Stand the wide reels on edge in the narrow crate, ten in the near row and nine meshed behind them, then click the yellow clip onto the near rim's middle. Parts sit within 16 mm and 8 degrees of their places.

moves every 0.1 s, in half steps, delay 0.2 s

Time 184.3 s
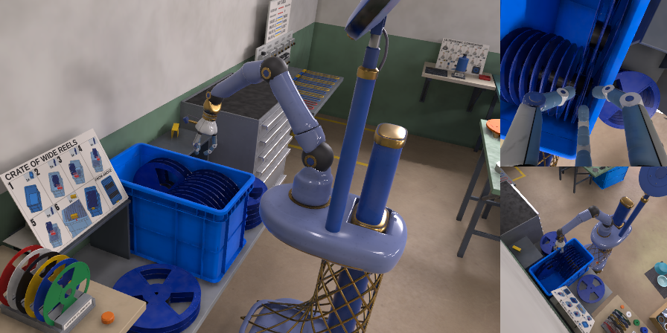C528 R473715680481598494557516581030t500477646i520512646m480511646e532610636

R636496546469536519500
R638496545472536520500
R639500544475538523500
R636512541478538524500
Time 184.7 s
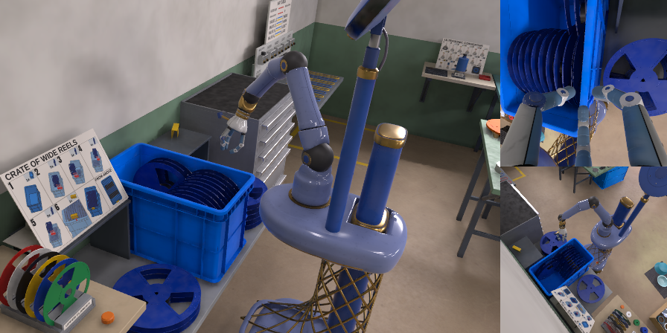C528 R500714688465591479571541558030t500477646i520512646m480511646e549606645

R625538535480540530500
R614564529483540533500e590544571
R605580524487540536500
R602588521491540536500
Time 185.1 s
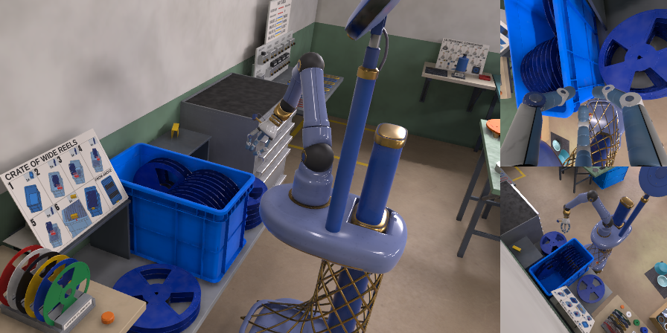C528 R527719696441578479573562529030t500477646i520512646m480511646e566608654

R598592518494540537500
R598594518496540538500
R598594518501542539500
R591600516503540538500
